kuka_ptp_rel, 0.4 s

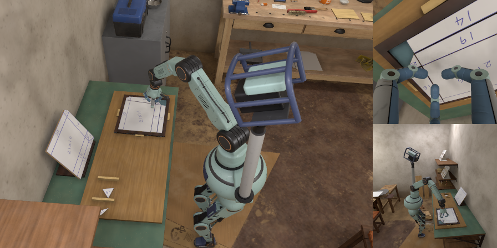R joints 46 47 85 11 38 -87, 419 -437 69, 12 -5 -99, 84 54 7, 30, tips 0 -24 133, 20 11 132, -20 12 132. Torso joints 305. Base. Camera 239 896 1443, -2 -65 -76, -100 -4 6

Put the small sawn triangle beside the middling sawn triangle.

PTP_REL {A1 -10.28, A2 -8.93, A3 16.73, A4 8.45, A5 -20.04, A6 8.73}
GRIP(30.4)
